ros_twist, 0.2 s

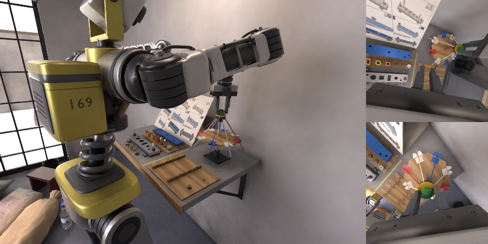R 514 -89 239, 0 0 -100, 78 -63 0, 35. L 445 114 318, 21 -34 -92, -17 -94 31, 14. Base. Camera -196 -496 454, 70 64 -32, 68 -73 3

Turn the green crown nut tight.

right_twist: {linear: {x: 0.000, y: 0.000, z: 0.004}, angular: {x: -0.01, y: 0.00, z: 2.20}}
right_gripper: {position: 0.035}
left_twist: {linear: {x: 0.000, y: 0.000, z: 0.000}, angular: {x: 0.00, y: 0.00, z: 0.00}}
left_gripper: {position: 0.014}
cmd_vel: {linear: {x: 0.000, y: 0.000}, angular: {z: 0.00}}
